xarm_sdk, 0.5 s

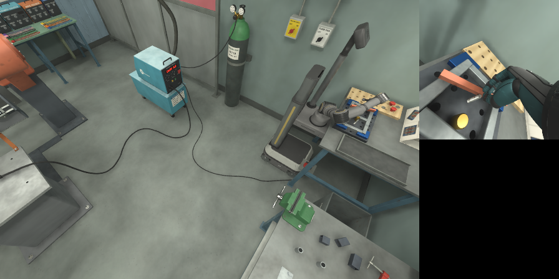R 290 176 274, 0 5 -100, 0 100 5, 1, tips 11 35 101, 17 46 103, 4 52 104. Base. Camera -41 -1404 1325, -36 43 -83, 78 63 -2
arm.set_servo_cartesian([290.4, 176.0, 273.9, 177.1, 0.0, -180.0])
arm.set_gripper_position(15)
arm.move_thumb(10.5, 34.7, 101.0)
arm.move_index(17.1, 45.6, 102.8)
arm.move_middle(4.2, 51.8, 103.6)
base.move(0.0, 0.0, 0.0)

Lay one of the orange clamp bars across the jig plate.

arm.set_servo_cartesian([290.8, 176.0, 271.7, 177.2, 0.0, -179.9])
arm.set_gripper_position(48)
arm.move_thumb(13.2, 32.1, 104.3)
arm.move_index(17.3, 45.4, 105.3)
arm.move_middle(3.3, 49.1, 105.4)
base.move(0.1, -0.2, 0.0)
